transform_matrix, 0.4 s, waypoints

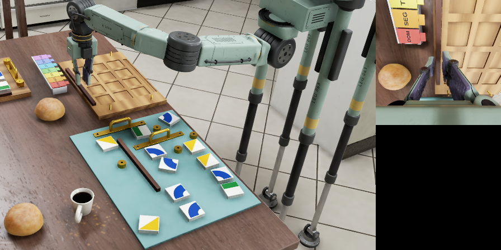R 730 -334 63, 0 0 -100, -100 5 0, 17. Base. Camera 1369 1023 986, -51 -63 -59, -82 57 11
matrix: -0.051 -0.999 0.003 0.730 -0.999 0.051 0.000 -0.334 0.000 -0.003 -1.000 0.063; gripper: 0.017
base: 0.000 0.000 0.000

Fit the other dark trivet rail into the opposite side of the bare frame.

matrix: -0.043 -0.999 -0.001 0.742 -0.999 0.043 -0.002 -0.168 0.002 0.001 -1.000 0.081; gripper: 0.021
